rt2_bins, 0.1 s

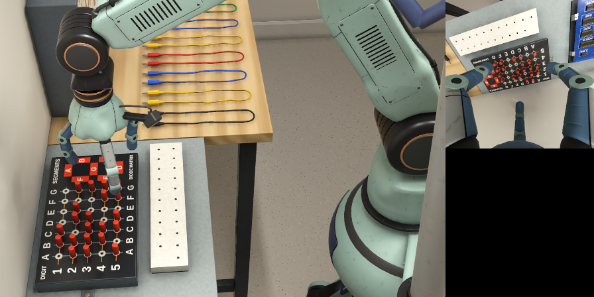R 464 164 214, -1 0 -100, 40 92 0, 100, tips 0 -58 147, 50 29 147, -51 29 147. Base. Camera 57 838 1036, 20 -67 -72, -96 -29 1

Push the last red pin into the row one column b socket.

1 128 128 128 128 128 128 74 128 128 128 128 128 128 128 128 128 128 128 128
